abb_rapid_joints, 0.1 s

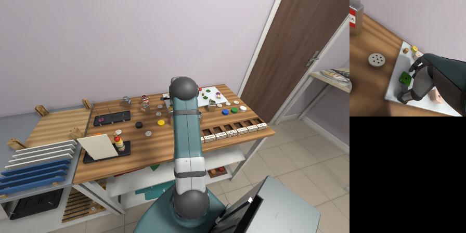R joints 38 42 88 12 7, 603 -393 871, 6 4 -100, 73 -68 2, 27, tips 16 18 107, 16 76 107, 6 43 74. Torso joints 565. Base. Head -42 44. Camera 1 118 1521, 54 -48 -69, -67 -74 0
MoveAbsJ [37.5,42.0,88.0,11.8,6.6], vmax, fine, tool0;
g_MoveTo 27.0;
Set_thumb [15.7,17.7,106.9];
Set_index [16.1,76.1,107.4];
Set_middle [6.0,43.4,74.4];
Set_torso [564.7];
Set_base [0.0,0.0,0.0];
Set_head [-41.9,44.0];

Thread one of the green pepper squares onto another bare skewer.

MoveAbsJ [37.5,42.8,88.0,11.0,6.6], vmax, fine, tool0;
g_MoveTo 20.1;
Set_thumb [16.6,22.8,106.9];
Set_index [17.1,71.1,107.4];
Set_middle [6.0,43.1,73.8];
